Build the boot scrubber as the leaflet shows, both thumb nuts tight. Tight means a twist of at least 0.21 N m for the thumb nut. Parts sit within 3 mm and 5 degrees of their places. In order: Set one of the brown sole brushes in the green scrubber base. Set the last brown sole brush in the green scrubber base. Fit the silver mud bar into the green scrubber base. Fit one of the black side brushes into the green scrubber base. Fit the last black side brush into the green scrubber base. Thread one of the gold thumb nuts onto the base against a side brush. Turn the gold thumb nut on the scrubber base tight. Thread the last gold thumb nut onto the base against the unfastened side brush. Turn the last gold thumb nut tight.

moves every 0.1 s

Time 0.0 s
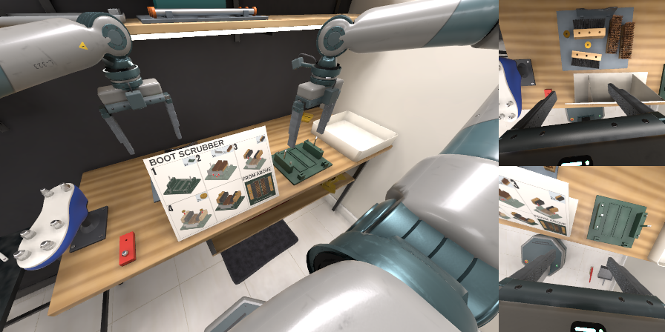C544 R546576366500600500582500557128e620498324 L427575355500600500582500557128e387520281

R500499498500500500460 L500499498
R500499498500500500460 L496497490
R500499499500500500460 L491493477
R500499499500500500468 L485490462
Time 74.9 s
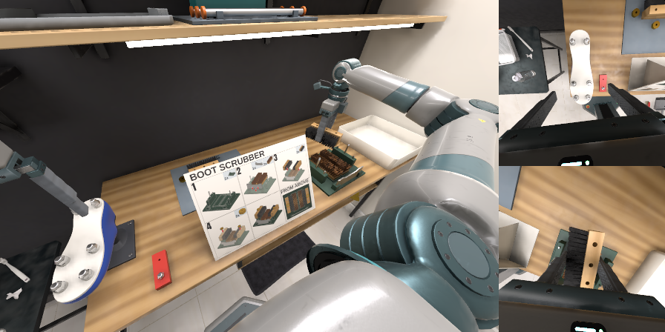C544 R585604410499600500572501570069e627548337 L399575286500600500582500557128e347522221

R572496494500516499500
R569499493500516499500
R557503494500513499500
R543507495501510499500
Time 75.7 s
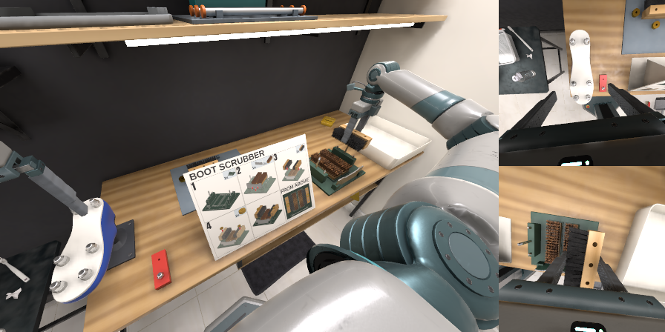C544 R613606408500600500585500552069e635552327 L399574286500600500582500557128e347522221

hold
hold
R499498499500500500500
hold
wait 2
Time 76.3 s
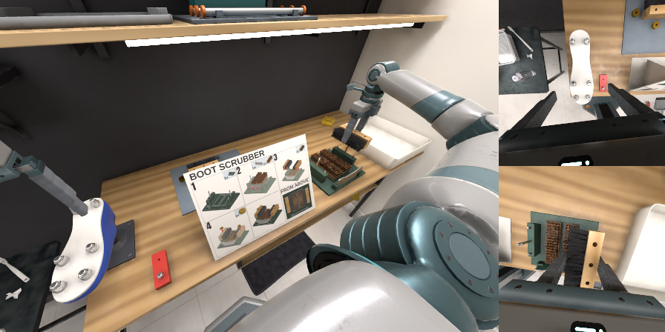C544 R613606409500600500585500552069e635552327 L399574286500600500582500557128e347522221

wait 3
R499497498
hold
hold
R499498498
hold
hold
R501501500
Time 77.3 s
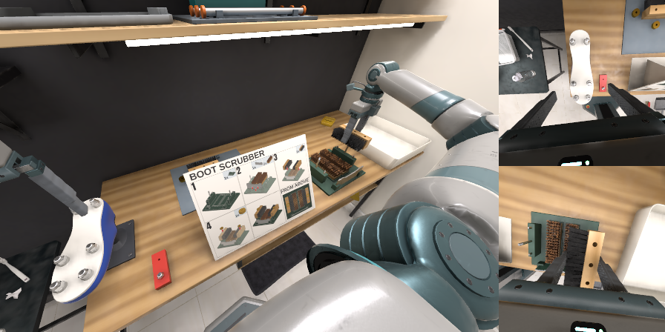C544 R613606408500600500585500552069e635552327 L399574286500600500582500557128e347522221

R503504501
R503507501
R501509500
R500509499
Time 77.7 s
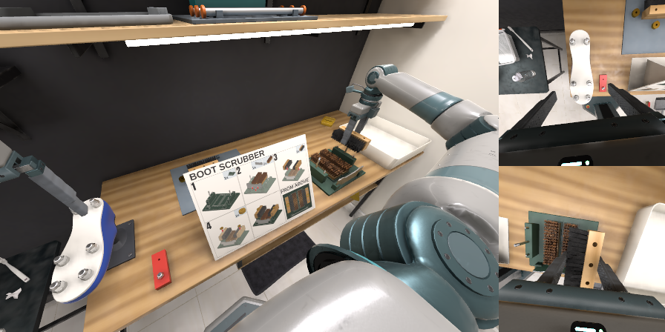C544 R613609409500600500585500552069e635552327 L399574286500600500582500557128e347522221

R500509498
R500506498
hold
hold
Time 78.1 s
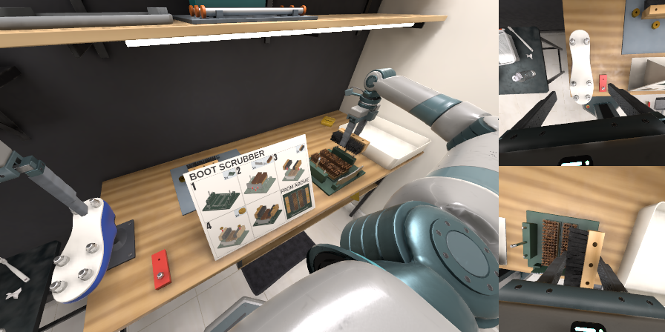C544 R613611409500600500585500552069e635552327 L399574286500600500582500557128e347522221

hold
hold
R500504499
R500510499
R500517499
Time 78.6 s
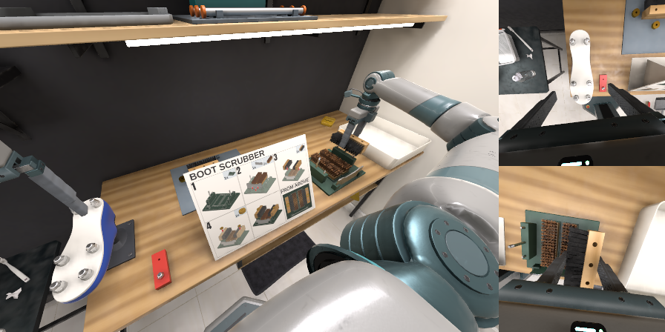C544 R613613409500600500585500552069e635552327 L399574286500600500582500557128e347522221

R499521499
R500527499
R500525499
R499516498
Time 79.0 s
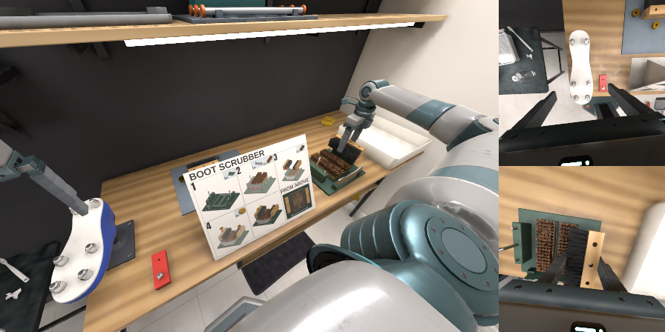C544 R613621409500600500585500552069e635553326 L399574286500600500582500557128e347522221

R499511497
R499508497
R500507498500500500500
hold
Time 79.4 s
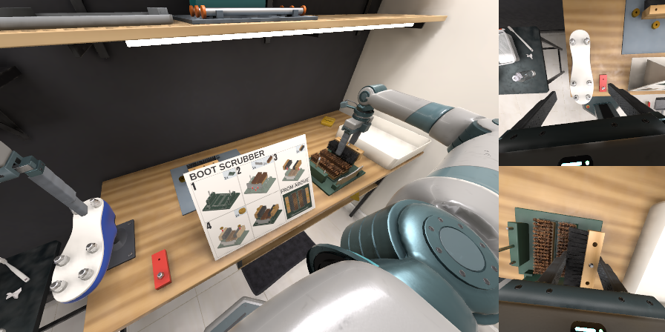C544 R613624409500600501585500552069e636553326 L399574286500600500582500557128e347522221

hold
hold
R500498499500500500500
hold
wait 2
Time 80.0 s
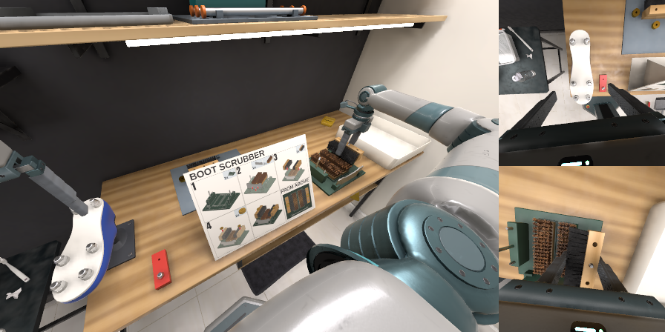C544 R613624409500600500585500552069e636553326 L399574286500600500582500557128e347522221

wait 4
R500498498500500500516
hold
hold
hold
R499499499
hold
hold
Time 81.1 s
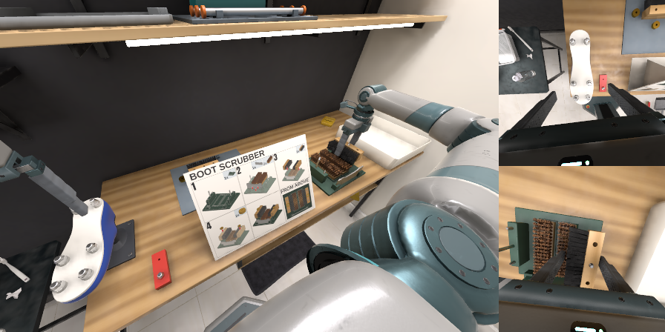C544 R613624409500600500585500552085e636553326 L399574286500600500582500557128e347522221

hold
R500483499
R500467499499500499500
R497450499
R490443499500498500500
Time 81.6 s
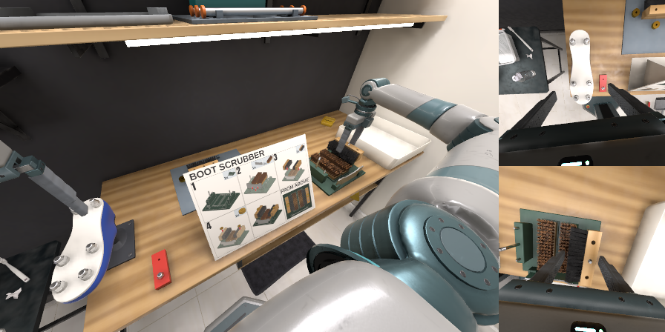C544 R613617409500600500585500552085e635552327 L399574286500600500582500557128e347522221

R472452499500493500500
R454468499500487500500
R439484500499483500500
R431495500499481500500
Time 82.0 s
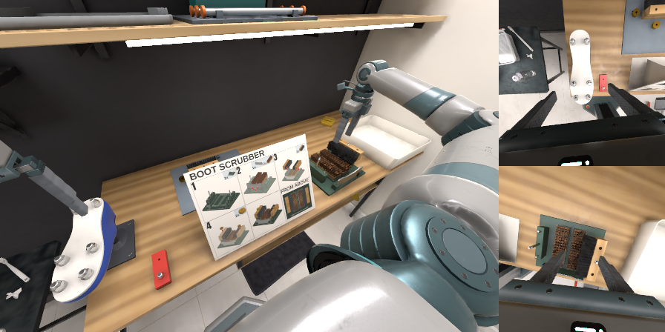C544 R602605409500600500579500561085e632550331 L399574286500600500582500557128e347522221

R429501500500481500500
R429504499500481500500
R429506499500481500500
R429507499500481501500e471491529
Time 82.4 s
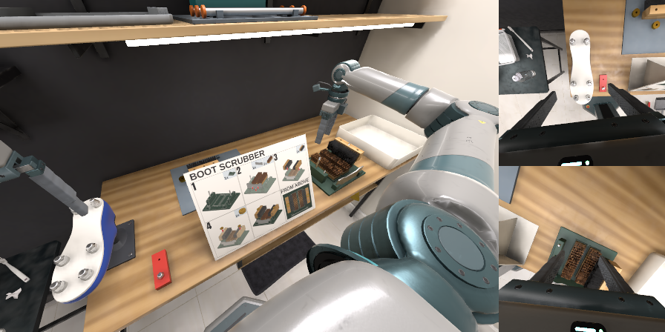C544 R579606410501600500565500576085e626548339 L399574286500600500582500557128e347522221

R428507499500481501500e469489530
R428507498500481501500
R428506497500481501500
R429507496500481501500
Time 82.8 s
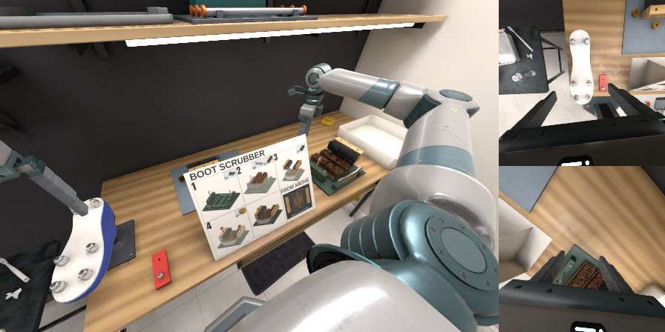C544 R557608410500600500547500588085e616545349 L399574286500600500582500557128e347522221

R429507495500481500500
R429507495500480501500
R429507494500480501500
R429507493500481501500e453495527
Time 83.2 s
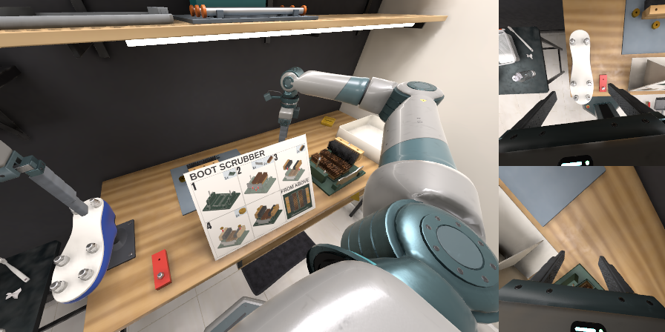C544 R535611408501600499528501596085e603543358 L399574286500600500582500557128e347522221

R429507492500481501500
R429507491500481500500
R429507490500481500500
R429508489501481500500
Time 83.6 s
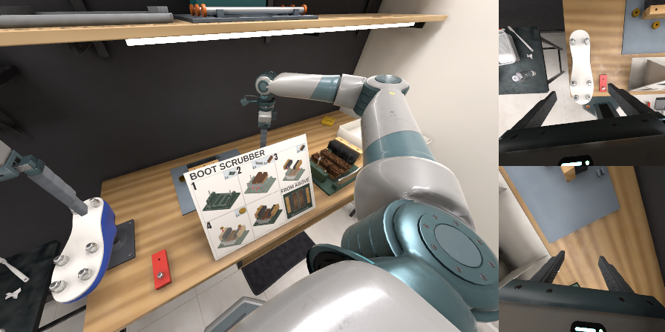C544 R512613406501600499507501600085e587542366 L399574286500600500582500557128e347522221

R429508488501481501500e443501519
R430508488500481501500e439499517
R430507488500481501500
R430507487500480501500
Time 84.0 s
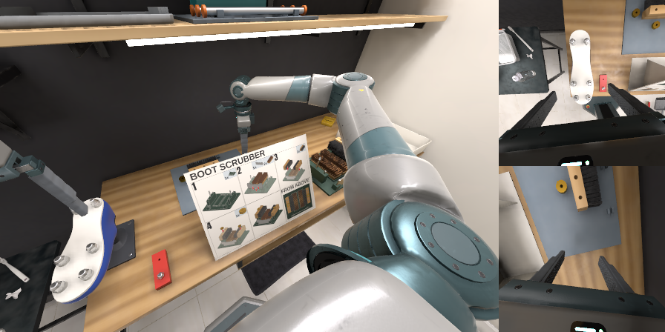C544 R490616403501600499486501599085e568542371 L399574286500600500582500557128e347522221

R430508487500481501500
R430509487501481501500
R431512487501481501500e435507503
R434515487501482501500
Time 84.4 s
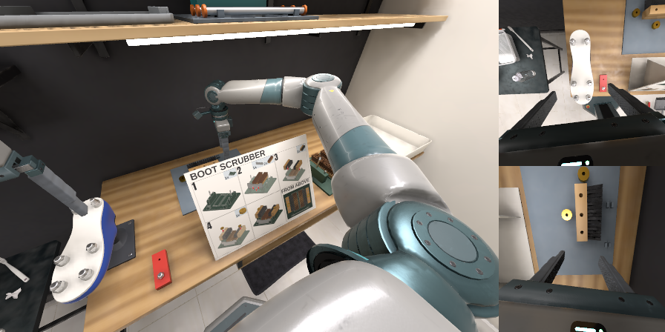C544 R468620399500600499465501594085e549544374 L400574286500600500582500557128e347522221

R447517489500485500500
R461517492500489500500
R478513495
R490508497501497501500
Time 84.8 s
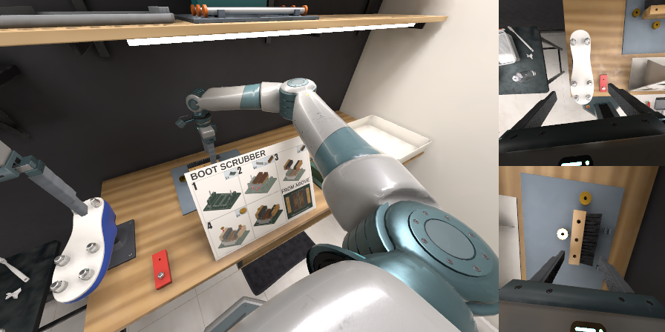C544 R454625396501600499453502588085e535547373 L400574286500600500582500557128e348522221

R497502499
hold
hold
hold
hold
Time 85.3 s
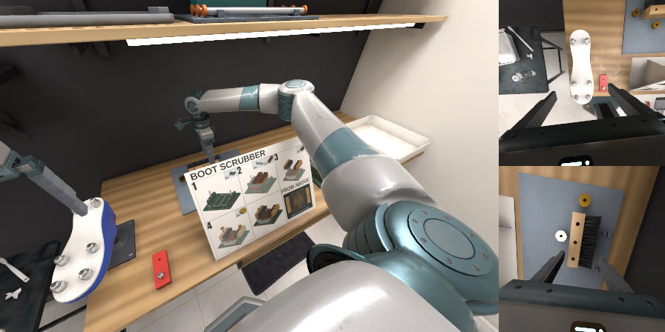C544 R453626396500600500452500588085e534547373 L400574286500600500582500557128e348522221

hold
R502499500
hold
hold
hold
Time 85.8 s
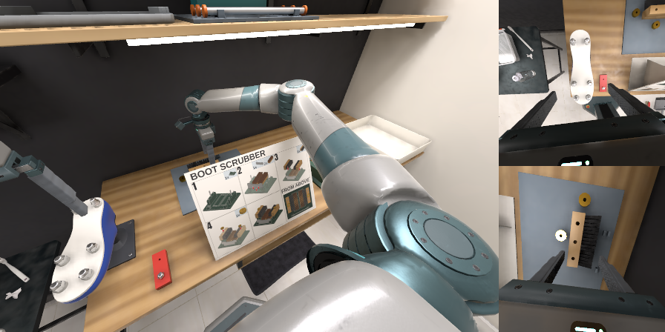C544 R453626396500600500452500588085e534547373 L400574286500600500582500557128e348522221

hold
hold
R501499499
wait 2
R501513498
R501525497
R502533497
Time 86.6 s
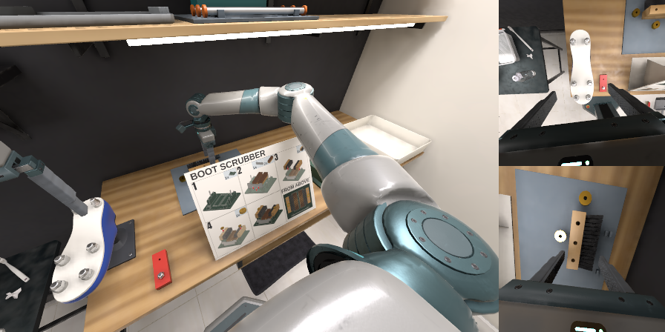C544 R453631396500600499452501588085e534549373 L400574286500600500582500557128e348522221

R501531498e496516499
R501521499
R501512498
hold
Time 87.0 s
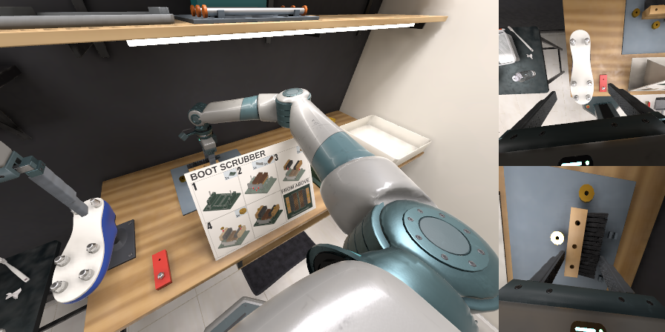C544 R453638395500600500452500588085e534553373 L400574286500600500582500557128e348522221

hold
hold
R501499499500500500460
R501499499500500500460
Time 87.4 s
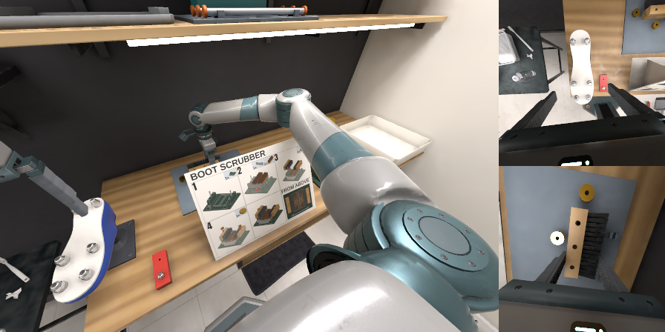C544 R453638395500600500452500588073e534553373 L400574286500600500582500557128e348522221

R501498499500500500460
R501498499500500500490
R501498500500500500490
R500498500500500500490
hold
R500499499
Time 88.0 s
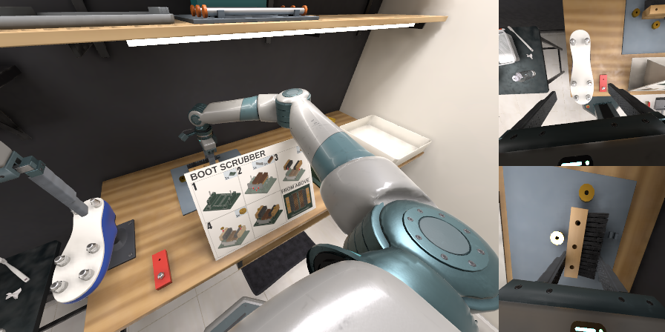C544 R453638396500600500452501588069e534553373 L400574286500600500582500557128e348522221

hold
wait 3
R503481499500501500500
R507464500500502500500
R518449503500506501500
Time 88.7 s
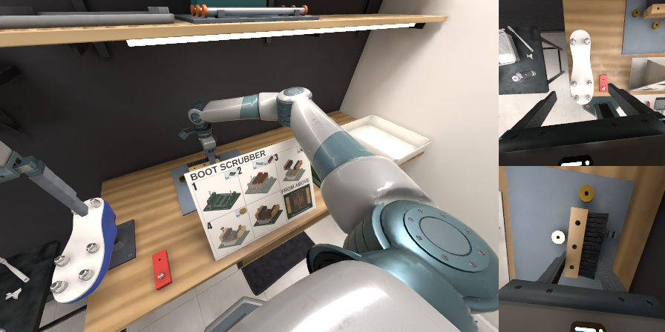C544 R454634395500600500453500588069e535551373 L400574286500600500582500557128e348522220

R532445506500510501500e530472502
R548451510500515500500e543475501
R559460513500518500500e552479499
R566471514499521500500e557487497
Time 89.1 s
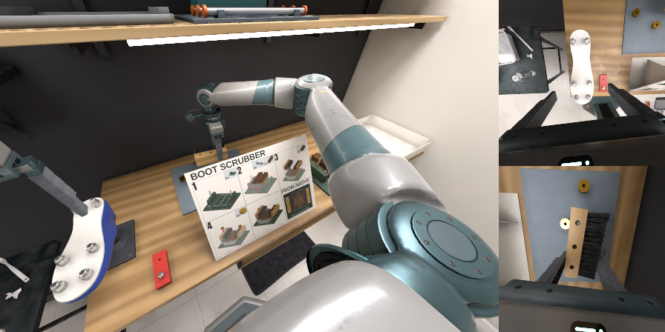C544 R466619399500600500465500594069e548543374 L400574286500600500582500557128e348522221

R570478515499522500500e557490495
R572484515499523500500
R572488515500523500500
R573490515500523500500
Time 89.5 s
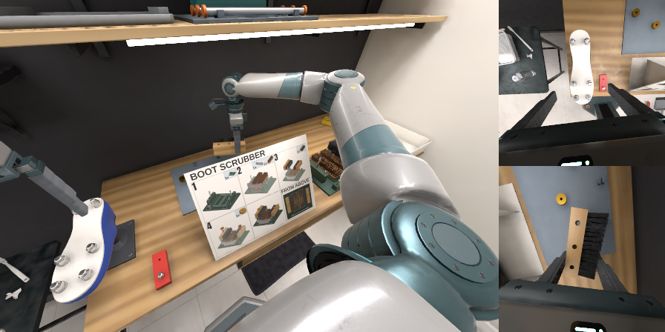C544 R488613404499600500489500599069e567540371 L400574286500600500582500557128e347522221

R573490515500523500500
R573490513499523500500e553500483
R574490511499524499500e551500481
R574490507500524499500e550499479
